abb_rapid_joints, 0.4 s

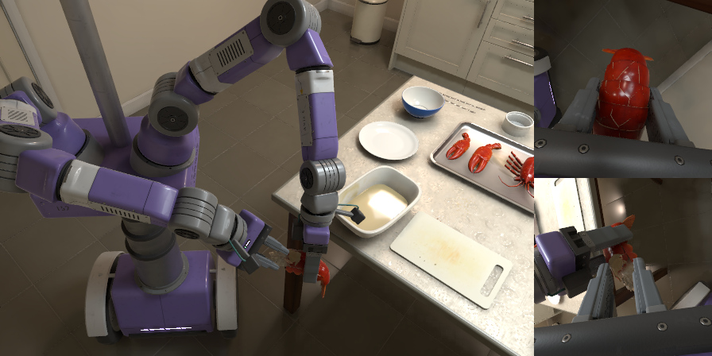R joints -26 77 43 70 140 -37 30, 360 385 236, -10 63 -77, 60 -58 -55, 26. L joints 90 28 47 117 143 -22 61, 337 461 150, 34 -9 -93, 93 -9 35, 53. Torso joints 244. Camera 809 345 930, -69 3 -72, 5 100 0
T_ROB_R: MoveAbsJ [-26.1,76.6,43.3,70.3,140.0,-37.2,29.8], vmax, fine, tool0;
T_ROB_R: g_MoveTo 26.0;
T_ROB_L: MoveAbsJ [89.8,27.6,46.6,117.3,143.3,-22.1,61.2], vmax, fine, tool0;
T_ROB_L: g_MoveTo 53.4;
Set_torso [244.0];

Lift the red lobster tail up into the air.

T_ROB_R: MoveAbsJ [-26.3,77.1,43.2,69.9,139.8,-37.1,29.9], vmax, fine, tool0;
T_ROB_L: g_MoveTo 43.7;
